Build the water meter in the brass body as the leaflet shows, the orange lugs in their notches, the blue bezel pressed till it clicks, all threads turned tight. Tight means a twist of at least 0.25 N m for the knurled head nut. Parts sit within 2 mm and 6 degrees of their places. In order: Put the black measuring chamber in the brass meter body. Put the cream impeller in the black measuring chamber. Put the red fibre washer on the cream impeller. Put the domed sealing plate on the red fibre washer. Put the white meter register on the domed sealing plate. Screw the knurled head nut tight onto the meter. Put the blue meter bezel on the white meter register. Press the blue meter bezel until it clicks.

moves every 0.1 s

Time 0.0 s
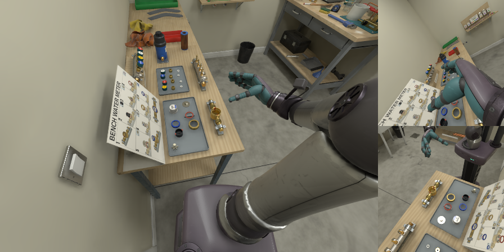C555 R539592358404522515513488598096t515488623i521606624m504606625r487607622l472604602e549528270

R500500499
Rm500498500
Ri498500500m500481499r500489501l500498501
Ri496500500m500456485r500458494l502476507
Ri495500500m502445462r502437467l506446496
Rm502460457r503450448l507440468
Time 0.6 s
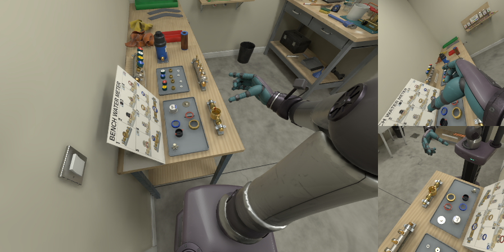C555 R539592358404522515513488598076t515488623i517605624m505552599r489549602l476561605e549528270

Ri498500500m502483470l505463455
Rl501489465
Rm500499494l500500486
Rm500500495r500501495l500501494
R499502500499499499500
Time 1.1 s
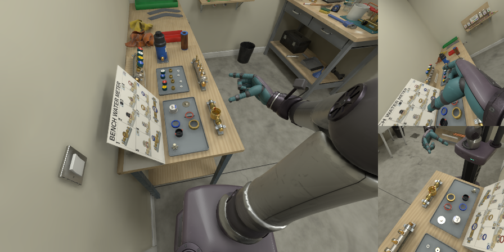C555 R539592358404522515513488598072t515488623i515605624m506543575r490540568l478539561e549528270

R493511503497497497500r500500498
R481529507493493492500r500500499
R467550511489487486500e519506522
R453569512486481480500e527510532
R443580511488476474500e533514540
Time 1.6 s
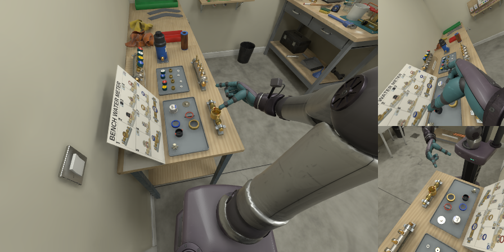C555 R529609361407537497497500600072t515488623i515606624m506543574r490540566l479539560e554530276

R438584508492472470500e534519546
R436580507499471468500e532523549
R438570508506472470500e528526549
R442555510512475474500e524527545
R449540511515479480500e518525539
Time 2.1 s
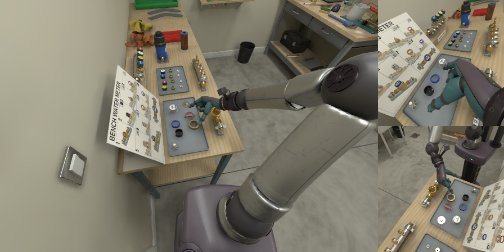C555 R506639363436570468461506592072t515488623i515606624m506543574r490540566l479539560e567539295

R460525511515484486500e513521530
R473514509511490491500e508514520
R485506505
hold
hold
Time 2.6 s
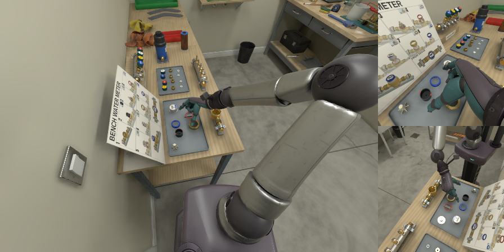C555 R497645367447580470451500587072t515488623i515606624m506543574r490540566l479539560e570545303

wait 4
R501499498
hold
hold
hold
R501499499
hold
hold
R498501496t500505501i500496501
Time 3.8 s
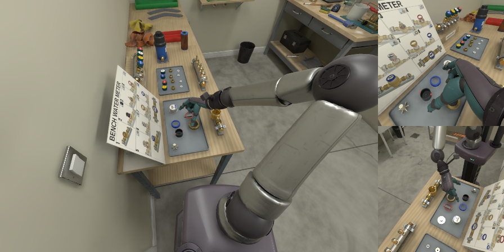C555 R497645366447579470451500587072t515488623i515605624m506543574r490540566l479539560e570544303

R496504494
R493508490t500506501i500495501
R492510489t500507501i500492501
R492512488t500506500
R491513488t500505500i500495500
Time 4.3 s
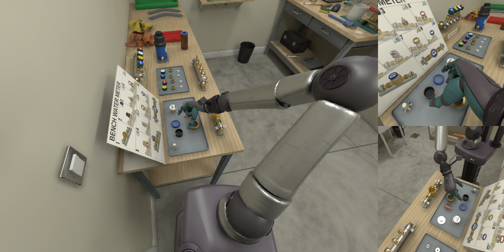C555 R494648363447579470451500587055t515499625i515594626m506543574r490540566l479539560e572546304

R491513488t500504500i500496500
R492514488t500505500i500496500
R492514489t500505500i500496500
R493515490t500504500i500496500
R493516491t500504500i500496500
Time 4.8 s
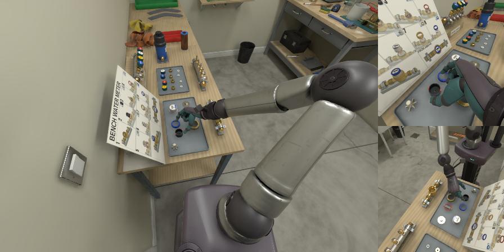C555 R491654359447579470451500587046t515505625i516588626m506543574r490540566l479539560e576550308

R494516492t500504500i500496500
R495516493t500504500i500496500
R496514493t500504500i500496500
R496512494t500504500i500496500
R498511496t500504500i500495500
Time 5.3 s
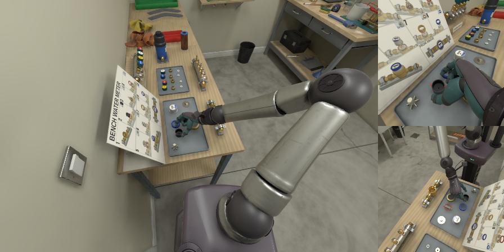C555 R489660357447579470451500587037t515511625i516582626m506543574r490540566l479539560e581557312

R498509497i499495500
R499508498t500503500i500495500
R499507498t500503500i500495500
R500507499t500504500i500495500
R500505499t500504500i500494500
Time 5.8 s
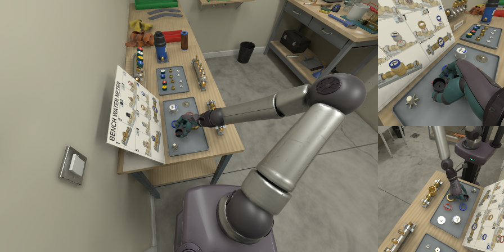C555 R488663356447579470451500587028t515516624i515574626m506543574r490540566l479539560e584562315

Rt500504500i500494500
Rt500504500i500494500
Rt500504500i500494500
Rt500502499i500496499
Rt500508499i501491498m500500498r500501498l500500498
Rt501514497i502487496m500500497r500500497l501500497
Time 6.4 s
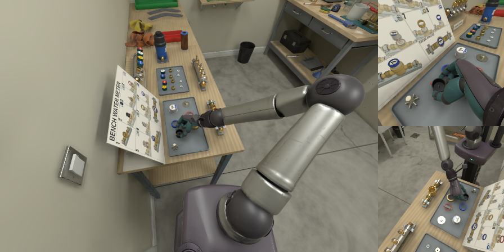C555 R488664356447579470451500587023t515518624i515569626m506543574r490540566l478539559e585563315

Rt501516497i502486496m500500497r500500497
Rt501516497i501485496m500500497r500500497l501501497
Rm500500497r500500497
R500496499m500500497r500500497l500500498
R501490500501502500500m500500497r500500497l500500498
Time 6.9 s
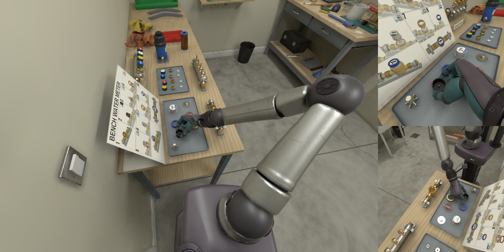C555 R488664356447579470451500587022t515519624i515568625m506543568r490540561l479540555e585563315

R502484501501507500500
R503481503500513500500m500500497r500501497l500501498
R505480506500518500500
R507480509500522500500
R509481513500524500500m500501498r499501499l500501499e542538490
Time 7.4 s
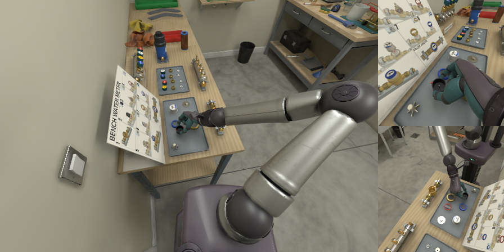C555 R489657359443580480467500594022t515519624i515568625m506543565r490541557l479541552e592565310

R511482517500525500500e536540494
R513485519500525500500e527534497
R513487520500525500500m500501499r500501499l500501499e518529501
R514489520501525500500
R515490519501526500500
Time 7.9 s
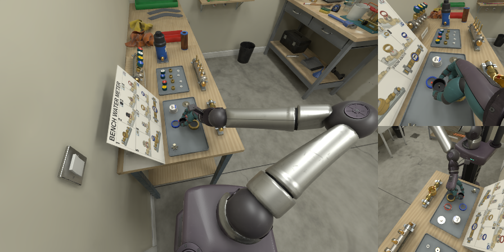C555 R494652367440580500500501600023t515519624i515568625m506545563r490542556l478542551e603578309

R517490518501526500500
R518490517500526500500
R519490515500525500500e495498506
R520490514500525500500e493496506
R522490512501525500500e492495506
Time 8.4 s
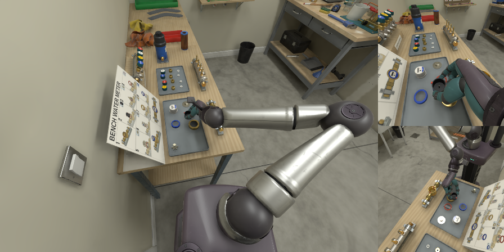C555 R501648375443580521535500594023t515519624i515568625m506545562r490542556l478542551e602580311

R523490510501526500500e490492506
R523490509500526500500e488490507
R523491508500526500500e487490507
R524491507500525499500t500516497r500501500e487490507
R525492505500525499500
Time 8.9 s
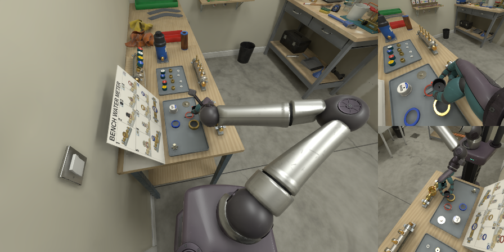C555 R511644379454579539565500576023t515519624i515568625m506545562r490543556l478542551e598576313

R526492502500525499500
R526492500500526500500
R526493497500526500500
R526494494500526500500
R525496491500525499500e488495508
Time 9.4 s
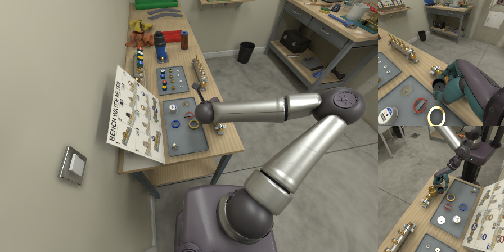C555 R522642380470580553587500549023t514519624i515568625m506545562r490543556l478542551e593572315

R525498490500525499500
R524501489500525499500
R523505490500525500500
R519508492500523500500
R514510494500519500500e486501512
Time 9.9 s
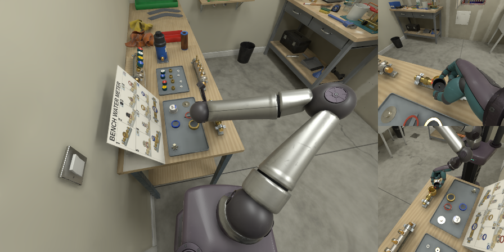C555 R532643377489580560598500518023t514519624i515568625m506545562r490543556l478542551e589571319

R509509497500513500500e487499509
hold
R502502499500503500500
hold
hold
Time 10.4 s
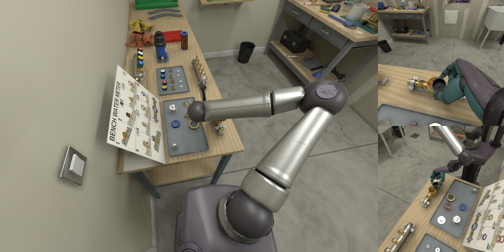C555 R534645376496580560600500506023t514519624i515568625m506545562r490543556l478542551e586571321

hold
R505500507500498500500
R510500515500495500500
R513502518500493500500
R512503516500491500500
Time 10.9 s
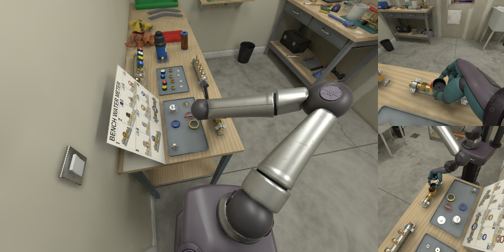C555 R537646380493580560599500511023t514519624i515568625m506545562r490543556l478542551e588571319

R508506510500493500500
R504509504500495500500
R501511501
R500512499
R500512499
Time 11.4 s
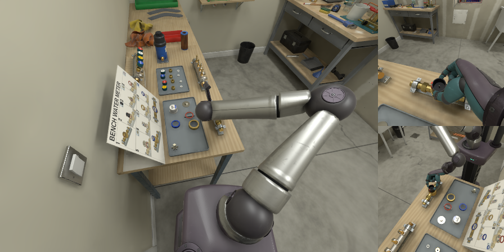C555 R538649383490580559599500516023t514519624i515568625m506545562r490543556l478542551e591573318

R500511499
R500508499
hold
hold
hold
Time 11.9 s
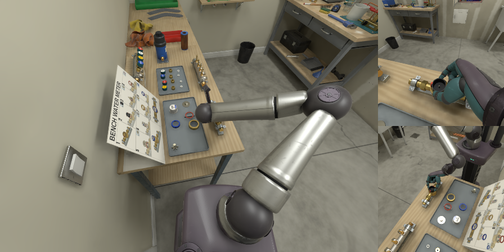C555 R538652383490580559599500517023t514519624i515568625m506545562r490543556l478542551e590574320

hold
hold
R501501499t500508499i501493499
Rt500501500i500499500
R501500499t500498500i500502500
R500496499t500497500i500505500e502501499
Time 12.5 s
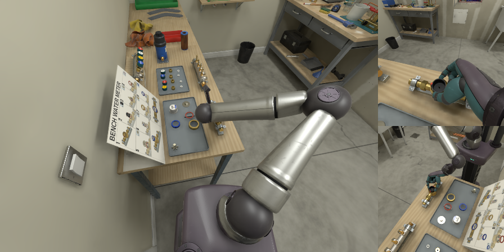C555 R538652383490580559599500516026t514516624i515567625m506545562r490543556l478542551e590574320

R498487497499498500500t501494500i500512500m500499503r500499502l500499501e503495494
R495477492497496499500i500514500m500499506r500500504l501498505e504488488
R484473480493491498500t501500500i500508500r500498506l500499503e500482486
R472476467490487497500i500501500m500500506r500499503l501498505e495481489
R461485456487484497500t500503500m500500506r500500502l500500503e489484496
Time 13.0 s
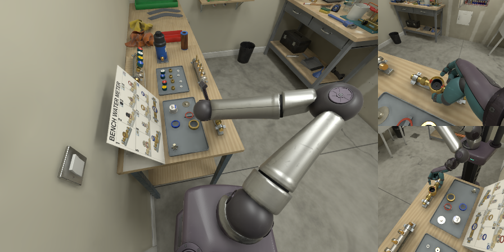C555 R532644376486584552597500526034t515513625i515580625m506544570r490541561l478540556e590570316

R456493450487483496500r500500502l500500502e484488504
R454500447486483495500l500500502e479492511
R453503447486482494500r500500502e474494516
R453505447486482493500m500499501r500500502e468496520
R453505447487482493500e462497522
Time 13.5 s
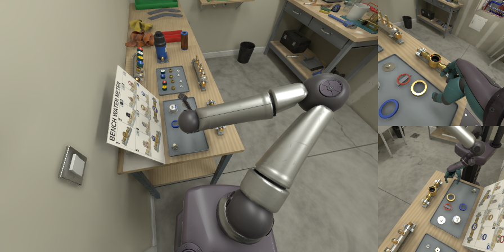C555 R514645355483593532588500548032t515514625i515579625m506544574r490541565l478540559e582566320

R453507447487482492500r500499501l501499501e455496523
R453509447488482492500r500499501e446486517
R454514448488483491500e439487517
R457518451489484491500
R465521461490486492500
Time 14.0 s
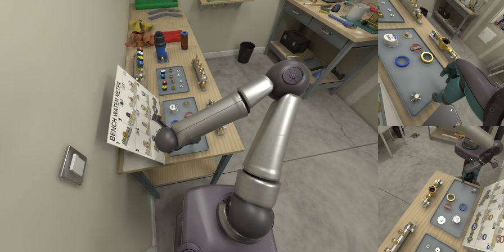C555 R496650334489599513574499567032t515514625i515579625m506543574r490540566l479539560e561562328

R475521472493489494500
R487515484495493496500
hold
hold
hold
hold
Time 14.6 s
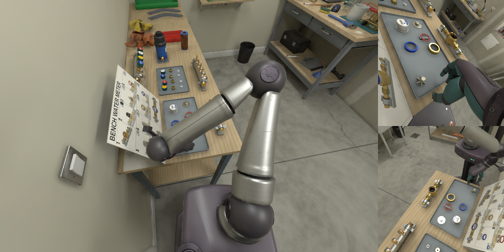C555 R491655329493600507568500573032t515514625i515579625m506543574r490540566l479539560e550565332

R497502503t500505500i500495500
R493504506
R488507510t500505500i500495500
R486508512t500504500i500496500
R487509512t500504500i500496500
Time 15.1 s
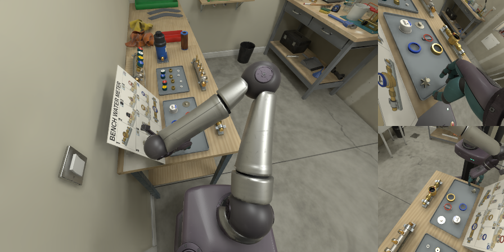C555 R488657332493600506568500573023t515520625i515573625m506543574r490540566l479539560e547567334

R488510511t500504500i500496500
R491510508t500505500i500496500
R493509506t500505500i500496500
R496508504t500505500i500496500
R497507503t500505500i500496500
